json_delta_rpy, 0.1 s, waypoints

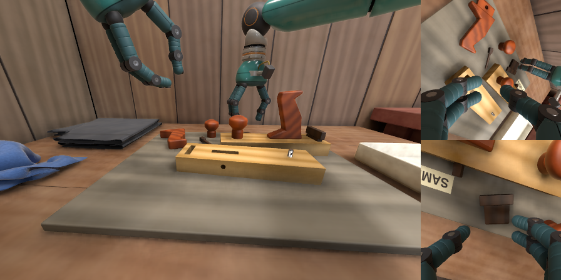R 610 -163 73, 0 0 -100, -22 98 0, 54, tips 0 -36 145, 12 35 146, -12 35 146. L 475 38 180, 37 -44 -82, 52 -63 57, 23, tips 0 21 146, 12 -19 147, -12 -19 147. Base. Head -5 20. Camera 189 -9 155, 94 -9 -34, -10 -100 0

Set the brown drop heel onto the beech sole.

{"right": {"position": {"x": -4.2, "y": 9.7, "z": -1.0}, "rotation": {"roll": 0.0, "pitch": 0.1, "yaw": 0.0}, "thumb": {"thumb_x": 0.0, "thumb_y": -0.3, "thumb_z": 0.0}, "index": {"index_x": 0.0, "index_y": 0.4, "index_z": 0.0}, "middle": {"middle_x": 0.0, "middle_y": 0.4, "middle_z": 0.0}}, "left": {"position": {"x": 0.0, "y": -0.5, "z": 0.0}, "thumb": {"thumb_x": 0.0, "thumb_y": 0.2, "thumb_z": -0.6}, "index": {"index_x": 0.0, "index_y": 0.1, "index_z": 0.1}, "middle": {"middle_x": 0.0, "middle_y": 0.1, "middle_z": 0.1}}, "base": {"forward": -0.4, "left": -0.4, "turn_left": 0.0}, "head": {"pan": 0.7, "tilt": -0.1}}
